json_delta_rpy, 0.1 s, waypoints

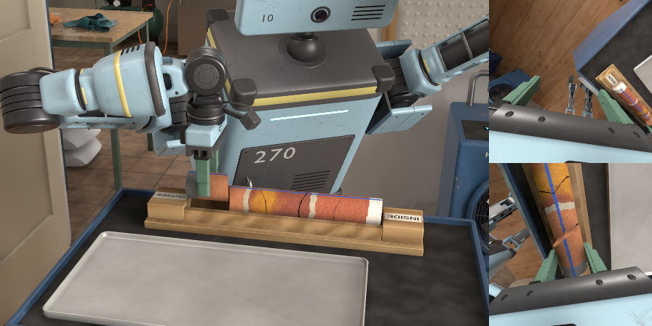R 313 -257 78, -1 0 -100, 87 -50 -1, 49. L 512 233 247, -1 0 -100, 0 -100 0, 110. Base. Camera 1407 -556 614, -87 29 -40, 32 95 0

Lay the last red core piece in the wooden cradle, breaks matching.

{"right": {"position": {"x": 0.8, "y": 2.2, "z": -19.3}, "rotation": {"roll": 0.6, "pitch": 0.5, "yaw": -0.4}, "grip": 0.36}, "left": {"position": {"x": 0.3, "y": -0.1, "z": -0.4}, "rotation": {"roll": -0.1, "pitch": -0.5, "yaw": 0.0}}, "base": {"forward": 0.1, "left": 0.3, "turn_left": 0.0}}
